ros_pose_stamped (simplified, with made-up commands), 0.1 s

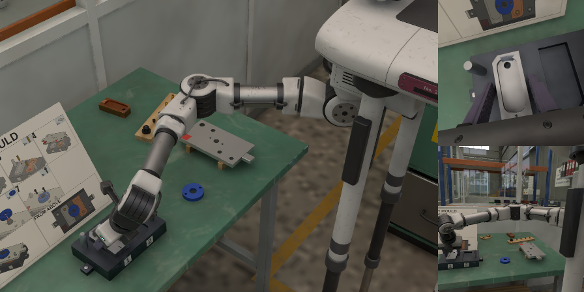R 538 551 855, 54 1 -84, 0 -100 0, 52. Base. Camera -254 1119 1935, 48 -60 -64, -78 -62 0
pose: {position: {x: 0.5385, y: 0.5510, z: 0.8553}, orientation: {x: -0.960, y: -0.002, z: -0.279, w: 0.003}}
gripper: {position: 0.0518}
base: {forward: 0.0000, left: 0.0000, turn_left: 0.000}

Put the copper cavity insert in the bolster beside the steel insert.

pose: {position: {x: 0.5353, y: 0.5510, z: 0.8598}, orientation: {x: -0.960, y: -0.002, z: -0.279, w: 0.003}}
gripper: {position: 0.0588}
base: {forward: -0.0001, left: -0.0001, turn_left: 0.000}
